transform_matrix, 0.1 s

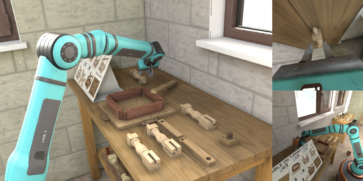R 708 625 78, -7 71 -70, -100 -10 0, 35. Base. Camera 334 -767 570, 21 90 -39, 97 -25 -7
matrix: 0.068 -0.995 -0.071 0.708 -0.695 -0.099 0.713 0.625 -0.716 0.001 -0.698 0.078; gripper: 0.035
base: 0.000 0.000 0.000

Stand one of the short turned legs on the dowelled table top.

matrix: 0.076 -0.994 -0.082 0.708 -0.688 -0.112 0.717 0.625 -0.721 0.002 -0.693 0.075
